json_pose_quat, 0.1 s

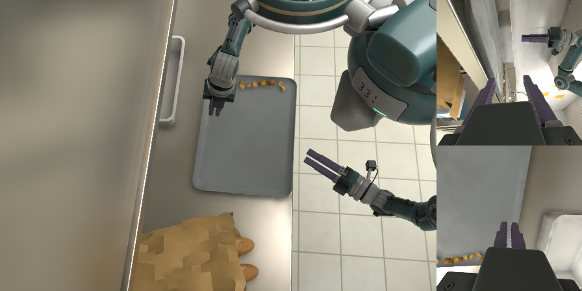R 318 -322 1015, 12 -12 -98, 70 -70 17, 7. L 189 -60 942, 23 -97 0, 0 0 100, 50. Camera 620 149 2055, -21 -34 -92, -76 64 -6
{"right": {"position": [0.318, -0.322, 1.015], "rotation": [0.080, 0.920, 0.381, 0.035], "gripper": 0.007}, "left": {"position": [0.189, -0.060, 0.942], "rotation": [0.702, 0.702, 0.081, 0.083], "gripper": 0.050}}

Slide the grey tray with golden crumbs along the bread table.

{"right": {"position": [0.318, -0.322, 0.994], "gripper": 0.009}, "left": {"position": [0.189, -0.060, 0.920]}}
